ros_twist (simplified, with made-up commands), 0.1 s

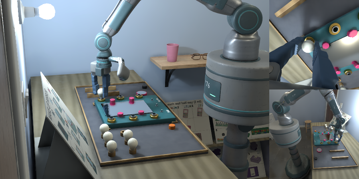R 610 -172 68, 0 -1 -100, -69 72 0, 33. Base. Camera 949 1399 663, -28 -90 -34, -96 29 1

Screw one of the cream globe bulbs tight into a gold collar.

twist: {linear: {x: 0.035, y: 0.011, z: -0.001}, angular: {x: 0.01, y: 0.01, z: -2.16}}
gripper: {position: 0.029}
cmd_vel: {linear: {x: 0.000, y: 0.000}, angular: {z: 0.00}}
